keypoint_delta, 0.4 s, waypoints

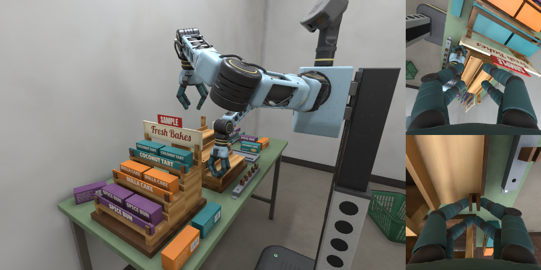R 66 463 843, -12 97 -20, 83 -2 -55, 14, tips 19 -13 130, 19 17 131, -19 6 128, -19 -6 128. L -36 125 761, 5 97 24, -98 1 18, 30, tips 19 23 131, 19 -23 131, -19 -23 131, -19 23 131. Base. Camera 532, 0 31 95, 100 0 0

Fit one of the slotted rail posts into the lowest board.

R500501500484500510515499489t500490501i500508500m500513502r500486502 L500500500496500501505500499t500500500i500499500m500500500r500500500 B500500500
